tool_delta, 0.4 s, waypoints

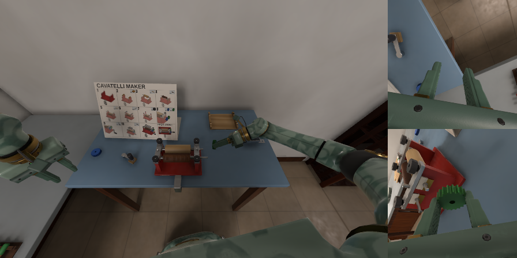R 110 517 363, -86 52 -5, 34 62 70, 39. L -406 394 168, 1 100 1, -66 1 -75, 36. Base. Camera 592, 0 74 67, 100 0 0

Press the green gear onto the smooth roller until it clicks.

R492480506532499481463 L500500500 B500500500
